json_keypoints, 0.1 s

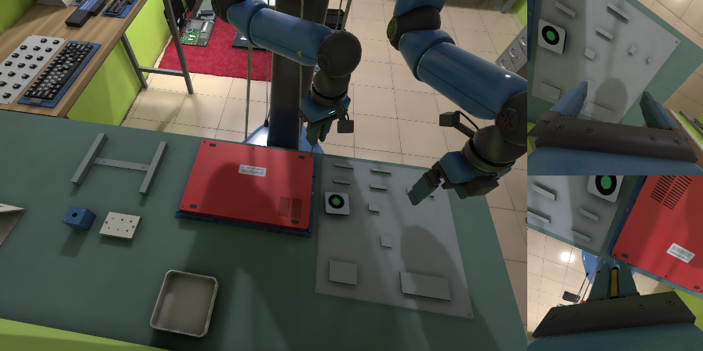R 350 85 107, 0 0 -100, 58 -81 0, 18. L 480 339 135, 0 0 -100, -30 95 0, 94. Base. Camera 794 19 633, -51 -7 -86, -16 99 2
{"right": {"points": [349.0, 85.3, 226.8, 338.5, 100.6, 106.8, 360.5, 70.2, 106.8]}, "left": {"points": [479.6, 339.1, 255.4, 462.8, 393.5, 135.3, 496.8, 284.7, 135.4]}, "base": [0.0, 0.0, 0.000]}

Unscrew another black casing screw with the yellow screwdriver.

{"right": {"points": [347.9, 84.6, 235.2, 342.6, 92.8, 115.2, 354.2, 76.6, 115.2]}, "left": {"points": [479.5, 339.0, 255.4, 462.7, 393.4, 135.4, 496.7, 284.6, 135.5]}, "base": [0.1, -0.2, 0.000]}
